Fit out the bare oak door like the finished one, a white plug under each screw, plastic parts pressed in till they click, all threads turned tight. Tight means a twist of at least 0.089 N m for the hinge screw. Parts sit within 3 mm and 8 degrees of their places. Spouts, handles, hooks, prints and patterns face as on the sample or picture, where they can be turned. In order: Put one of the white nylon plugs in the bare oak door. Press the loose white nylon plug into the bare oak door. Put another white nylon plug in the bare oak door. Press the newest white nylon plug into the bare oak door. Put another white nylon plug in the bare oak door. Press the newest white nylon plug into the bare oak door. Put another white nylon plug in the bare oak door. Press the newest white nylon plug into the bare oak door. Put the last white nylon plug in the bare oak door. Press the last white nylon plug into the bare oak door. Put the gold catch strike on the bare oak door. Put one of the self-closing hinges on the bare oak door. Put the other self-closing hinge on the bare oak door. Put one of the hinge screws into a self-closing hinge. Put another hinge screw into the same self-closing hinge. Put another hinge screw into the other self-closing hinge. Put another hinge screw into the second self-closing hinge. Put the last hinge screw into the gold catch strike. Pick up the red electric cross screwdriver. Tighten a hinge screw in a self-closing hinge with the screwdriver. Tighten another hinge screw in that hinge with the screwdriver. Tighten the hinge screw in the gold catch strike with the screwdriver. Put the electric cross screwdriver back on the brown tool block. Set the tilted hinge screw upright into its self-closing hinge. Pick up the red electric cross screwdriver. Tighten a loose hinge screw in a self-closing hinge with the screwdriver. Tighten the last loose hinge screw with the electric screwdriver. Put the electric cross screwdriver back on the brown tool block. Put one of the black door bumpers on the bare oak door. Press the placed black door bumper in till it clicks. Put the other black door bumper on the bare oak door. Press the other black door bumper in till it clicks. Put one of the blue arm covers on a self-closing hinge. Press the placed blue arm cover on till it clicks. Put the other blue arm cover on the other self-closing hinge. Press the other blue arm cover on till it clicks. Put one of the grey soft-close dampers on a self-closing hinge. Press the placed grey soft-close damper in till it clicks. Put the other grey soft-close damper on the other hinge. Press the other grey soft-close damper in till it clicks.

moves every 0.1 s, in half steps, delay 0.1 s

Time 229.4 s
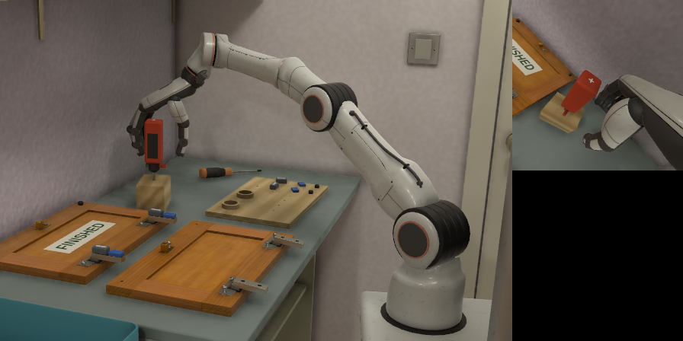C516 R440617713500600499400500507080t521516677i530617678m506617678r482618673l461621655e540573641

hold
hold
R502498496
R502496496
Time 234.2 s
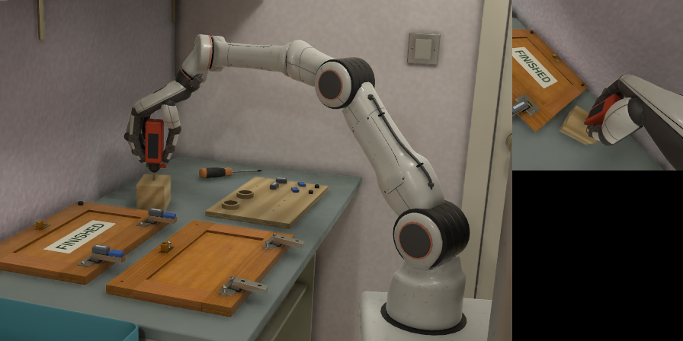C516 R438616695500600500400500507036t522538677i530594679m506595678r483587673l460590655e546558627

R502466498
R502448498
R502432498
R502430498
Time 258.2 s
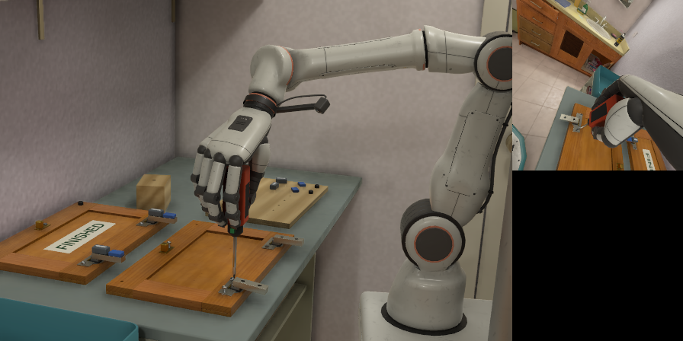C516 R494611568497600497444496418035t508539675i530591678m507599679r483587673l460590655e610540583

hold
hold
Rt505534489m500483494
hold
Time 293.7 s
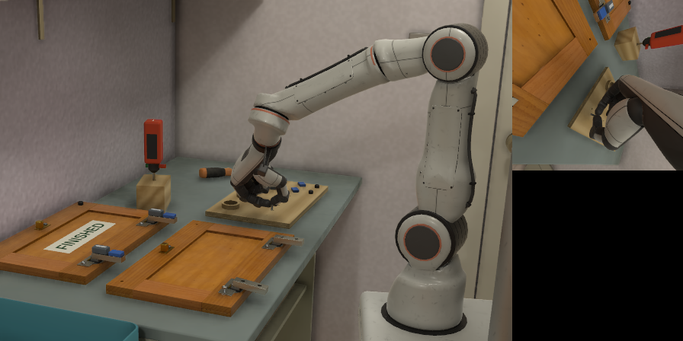C516 R514640670552578536419530551000t524554654i526576656m509562597r486559586l470557578e590537586

R518502571534516503500
R516504565532514503500
R513502553528512504500
R512502541522508502500
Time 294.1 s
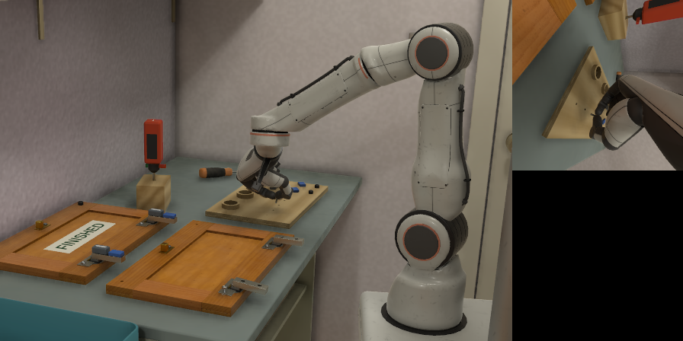C516 R518640688555569547428511569000t524554654i526576656m509562597r486559586l470557578e583537590

R509502531516506501500t501502499
R506504520512504501500
R503506510
R502506504
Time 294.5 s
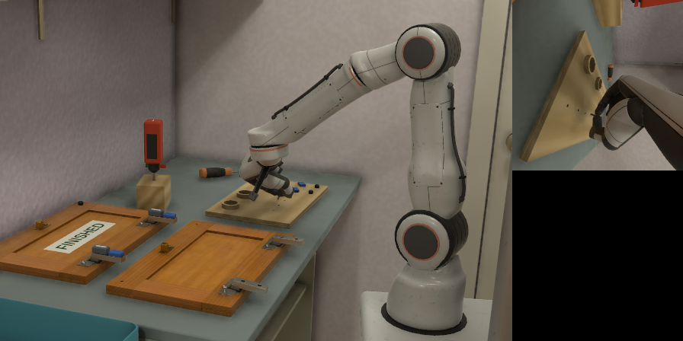C516 R520640695557564552432501573000t524553654i526576656m509562597r486559586l470557578e579537593

hold
hold
hold
hold
hold
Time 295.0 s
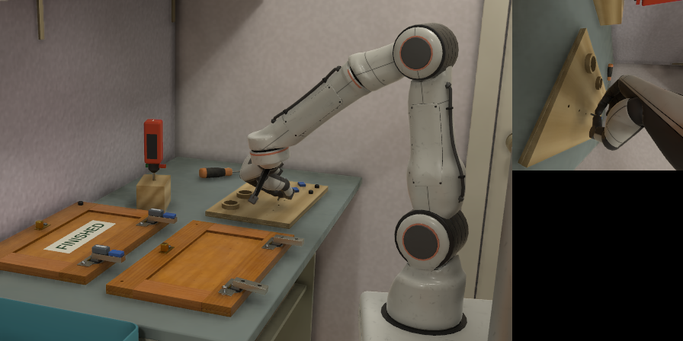C516 R520641696557563553432500573000t524553654i526576656m509562597r486559586l470557578e578537593

hold
R502502498
R502506498
R502508498
R502508498
R502506498
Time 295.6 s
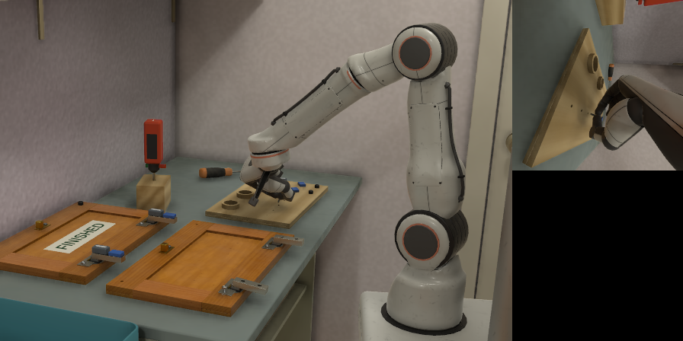C516 R520642696557563553432500573000t524553654i526576656m509562597r486559586l470557578e578537593

R502504500
R502502500
hold
hold
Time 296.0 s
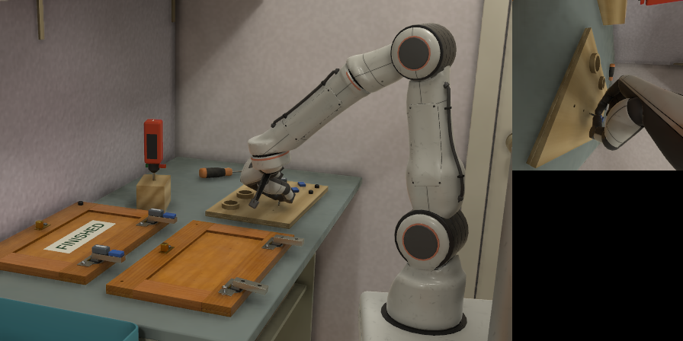C516 R520643696557563553432500573000t524553654i526576656m509562597r486559586l470557578e577537594

hold
R500502500
R498504500
R498504498
R500502498
R502502500
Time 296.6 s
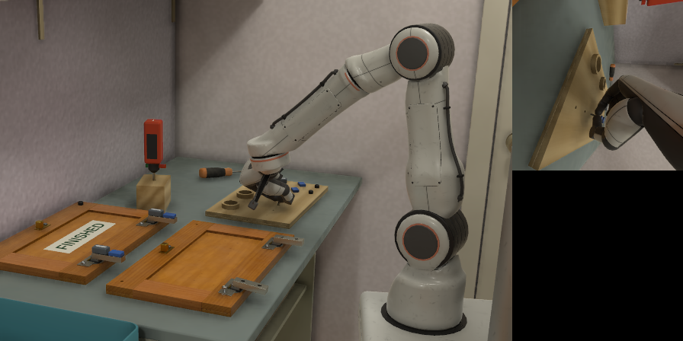C516 R520644695557563553432500573000t524553654i526576656m509562597r486559586l470557578e577538594

hold
hold
hold
R500496498
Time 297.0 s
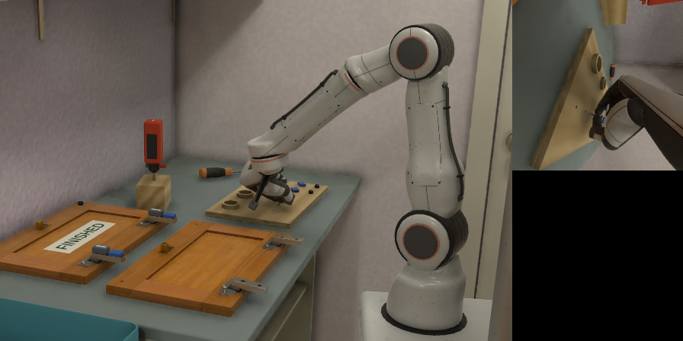C516 R520644696557563553432500573000t524553654i526576656m509562597r486559586l470557578e577538594

R500494498
R500494498
hold
R502500498
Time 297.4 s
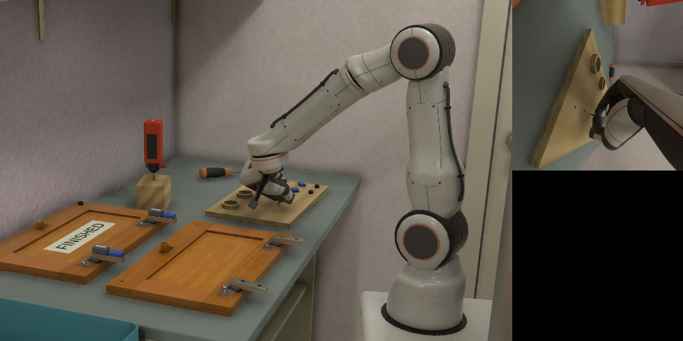C516 R520643695557563553432500573000t524553654i526576656m509562597r486559586l470557578e577538594

R502502498
R500504500
hold
R500502500
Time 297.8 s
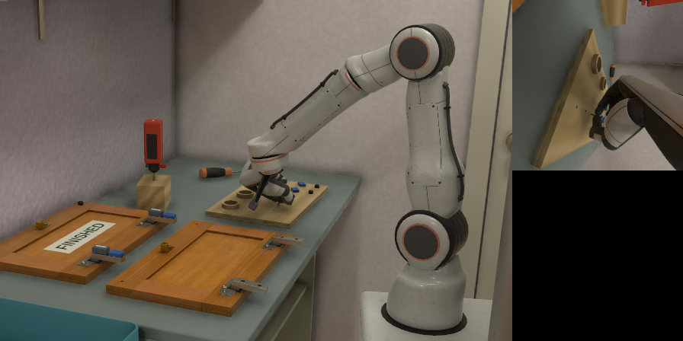C516 R520644695557563553432500573000t524553654i526576657m509562597r486559586l470557578e577538594

hold
hold
hold
R502496500
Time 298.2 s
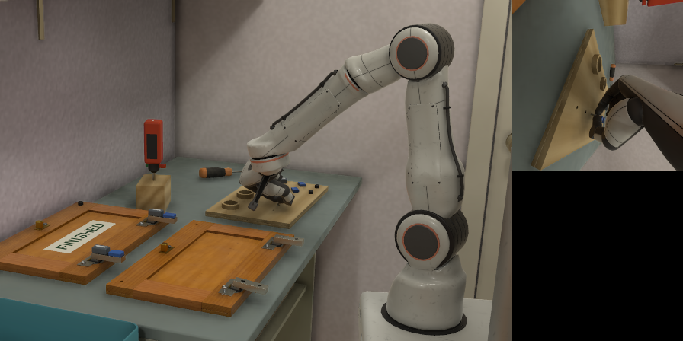C516 R520644695557563553432500573000t524553654i526577657m509562597r486559586l470557578e577538594

R502492500
R502494502
R502496504
R502500504
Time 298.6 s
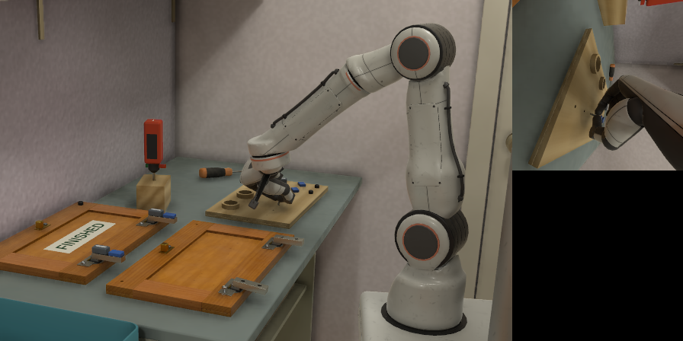C516 R520643695557563553432500573000t524553654i526577657m509562597r486559586l470557578e577538594

R500502502
R500504500
R500504498
hold
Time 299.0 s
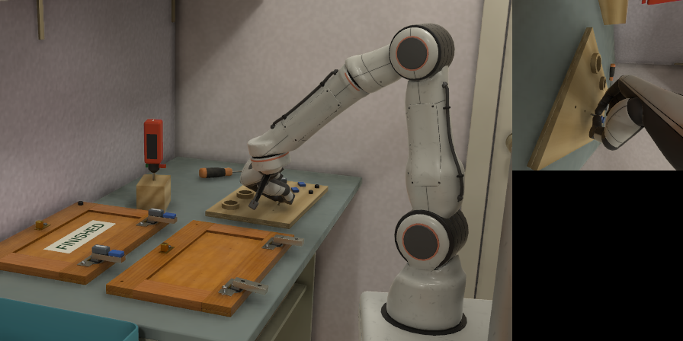C516 R520644696557563553432500573000t524553654i526577657m509562597r486559586l470557578e577538594

hold
Rt501502500i501497499
hold
hold
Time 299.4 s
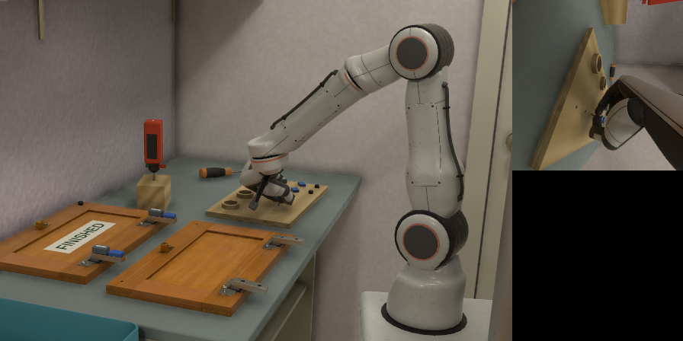C516 R520644696557563553432500573000t525553655i527576657m509562597r486559586l470557578e577538594

R500496500
R500494500
R500494496
R499496492
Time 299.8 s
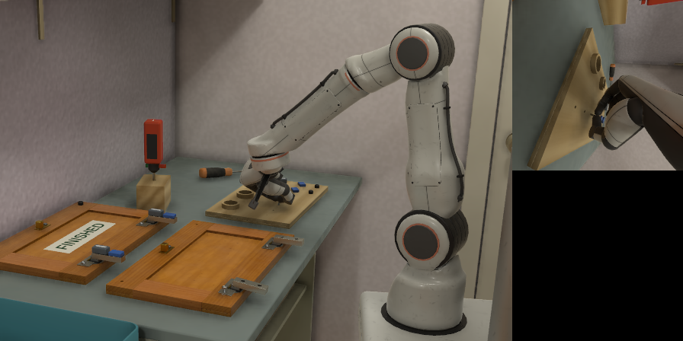C516 R520644696557563553432500573000t525553655i527576657m509562597r486559586l470557578e577538594

hold
R500502498
R500504500
R500504500
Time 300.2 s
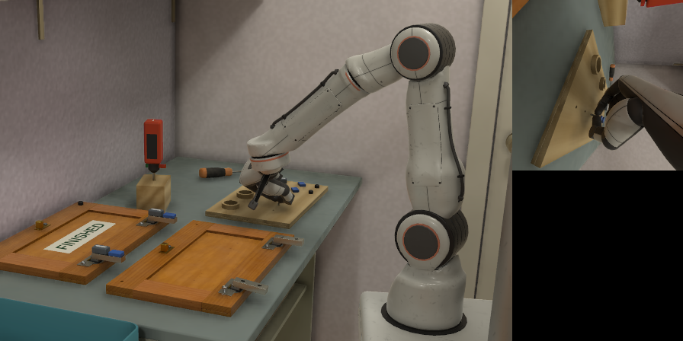C516 R520644695557563553432500573000t525553655i527576657m509562597r486559586l470557578e577538594

hold
hold
hold
R500502500
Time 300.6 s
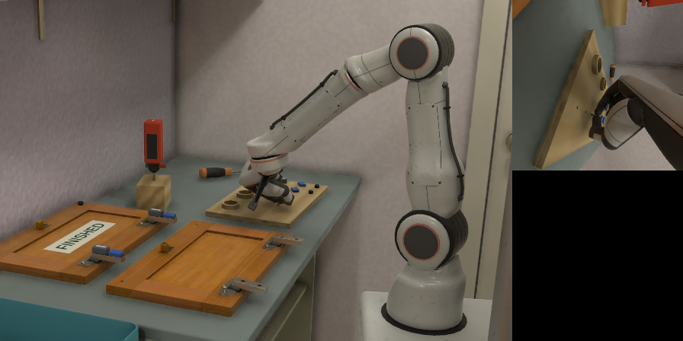C516 R520644695557563553432500573000t525553655i527576657m509562597r486559586l470557578e577538594

hold
R500502500
R500502498
R498504498
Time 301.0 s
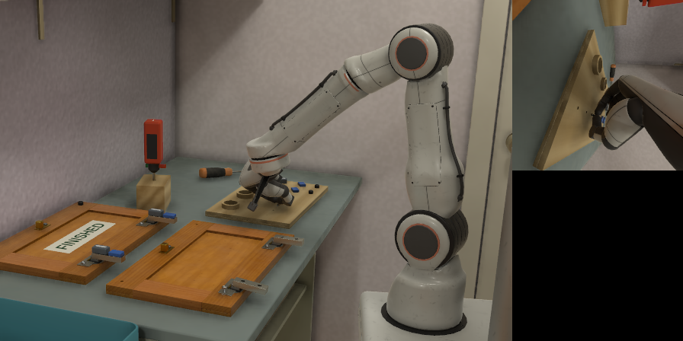C516 R519645695557563553432500573000t525553655i527576657m509562597r486559586l470557578e576538594

R498504500
R500502500t500503499
hold
hold
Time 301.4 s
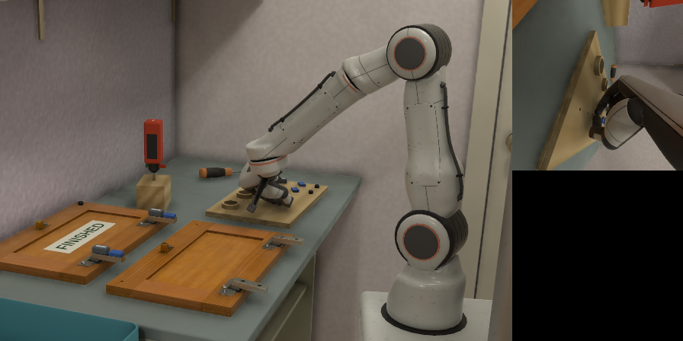C516 R519645695557563553432500573000t525554655i527576657m509562597r486559586l470557578e576538595

hold
Rt500501499i500499499
Rt500499500i500499500
Ri500501500
Rt500498500i500502500
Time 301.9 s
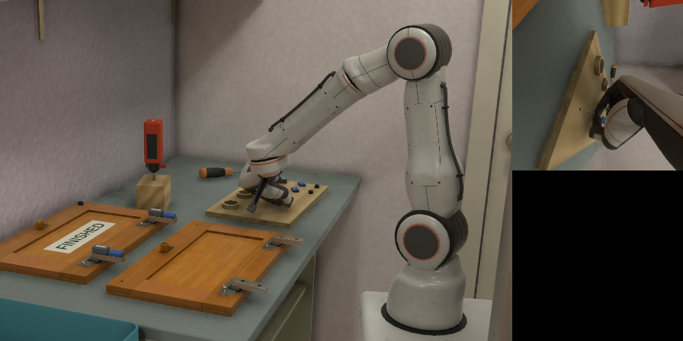C516 R519645695557563553432500573000t525554655i527576657m509562597r486559586l470557578e576538595

Rt500497500i500503500
Rt500495500i499508500m500500503r500500503l500500502
Rt500497500r500498504
Ri499505500m499500506r500498505l500500502
